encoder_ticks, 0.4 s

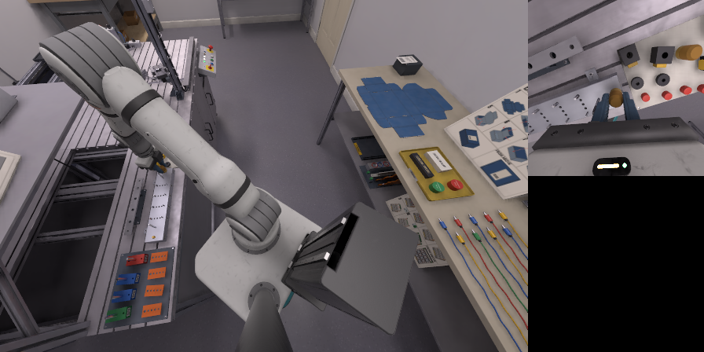R joints -2 41 106 0 33 155, 582 17 53, 0 0 -100, 45 -89 0, 24. Torso joints 517. Base. Camera -38 96 734, 28 -40 -87, -82 -57 0
2027,2515,3258,2047,2420,3810,24,517,0,0,2048

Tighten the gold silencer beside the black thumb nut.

2027,2513,3257,2048,2422,3983,39,517,0,0,2048
